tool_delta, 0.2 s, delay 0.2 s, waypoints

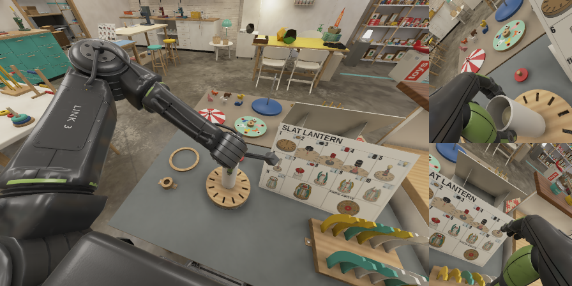R 422 218 133, 1 100 1, 53 -1 85, 96, tips 15 -12 123, 21 106 124, 4 106 125, -13 107 122, -28 104 102. L 59 427 309, -3 100 3, -20 2 -98, 51, tips 15 -12 124, 24 -78 125, 6 -79 126, -10 -43 56, -22 -42 51. Base. Head 17 46. Camera 1415, 0 72 70, 100 0 0

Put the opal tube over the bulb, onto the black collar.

R501500500500500499500 L500500506500501500486t501481497i499510499m500508498r500500500l501501501 B500500500 E499500
